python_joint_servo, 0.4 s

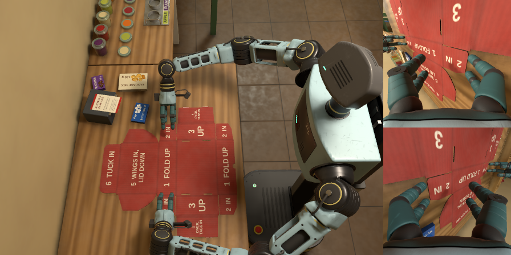R joints 53 36 -52 59 103 -77 -83, 565 -174 905, -1 70 -71, -1 71 70, 76, tips 19 -45 131, 19 47 131, -19 47 131, -19 -45 131. L joints 51 37 -50 62 100 -77 -81, 561 175 905, 0 -69 -72, 0 72 -69, 77, tips 19 46 132, 19 -47 131, -19 -47 132, -19 46 131. Torso joints 740. Base. Camera 439 514 2184, 2 -46 -89, -100 0 -3
right.servo_j([0.921, 0.630, -0.912, 1.029, 1.789, -1.350, -1.454])
right.gripper.move(0.076)
right.move_thumb(0.019, -0.045, 0.131)
right.move_index(0.019, 0.047, 0.131)
right.move_middle(-0.019, 0.047, 0.131)
right.move_ring(-0.019, -0.045, 0.131)
left.servo_j([0.885, 0.641, -0.864, 1.081, 1.742, -1.352, -1.419])
left.gripper.move(0.077)
left.move_thumb(0.019, 0.046, 0.132)
left.move_index(0.019, -0.047, 0.131)
left.move_middle(-0.019, -0.047, 0.132)
left.move_ring(-0.019, 0.046, 0.131)
torso.move(0.740)
base.move(0.000, 0.000, 0.000)

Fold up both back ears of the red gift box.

right.servo_j([0.932, 0.618, -0.951, 1.041, 1.808, -1.315, -1.433])
right.gripper.move(0.082)
right.move_thumb(0.019, -0.051, 0.131)
right.move_index(0.019, 0.048, 0.131)
right.move_middle(-0.019, 0.048, 0.131)
right.move_ring(-0.019, -0.050, 0.131)
left.servo_j([0.883, 0.620, -0.868, 1.092, 1.735, -1.334, -1.396])
left.gripper.move(0.075)
left.move_thumb(0.019, 0.046, 0.131)
left.move_index(0.019, -0.043, 0.131)
left.move_middle(-0.019, -0.044, 0.132)
left.move_ring(-0.019, 0.043, 0.131)
